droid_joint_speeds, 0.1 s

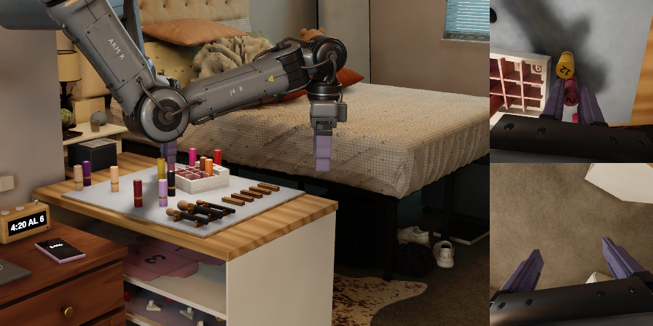R joints 24 -9 -33 83 18 -109 17, 500 7 1078, 0 0 -100, 0 100 0, 94. L joints 1 18 86 61 1 -80 -48, 75 730 876, 0 0 -100, -63 78 0, 24. Torso joints 731. Base. Camera 423 -1424 1460, -5 96 -27, 100 5 0

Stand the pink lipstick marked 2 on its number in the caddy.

[0.00, 0.00, 0.00, 0.00, 0.00, 0.00, 0.00, 0.00, 0.00, 0.00, 0.00, 0.00, 0.00, 0.00, 0.00, 0.86, 0.000, 0.000, 0.000, 0.00]
